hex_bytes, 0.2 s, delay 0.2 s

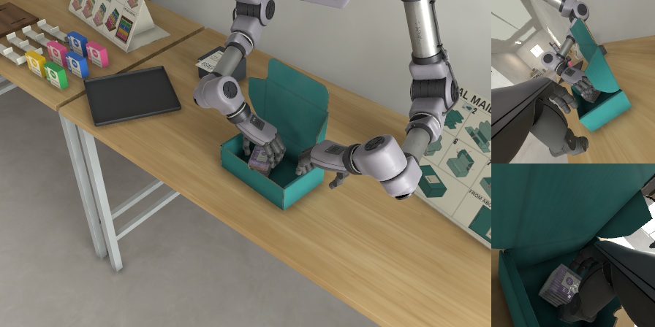R 47 1044 1195, 0 100 0, 96 0 -26, 65, tips 15 7 124, 24 86 125, 5 87 125, -14 87 121, -36 87 109. L 181 928 990, -18 97 19, 67 26 -70, 52, tips 15 -13 124, 23 -80 126, 5 -80 125, -14 -81 122, -35 -81 109. Base. Camera 1915, 0 67 74, 100 0 0

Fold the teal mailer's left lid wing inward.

8417A869B6987FD7D752C800800800800800800800800800800800800800800800800800800800800800759800800800800800800800800800800800800800800800800800800
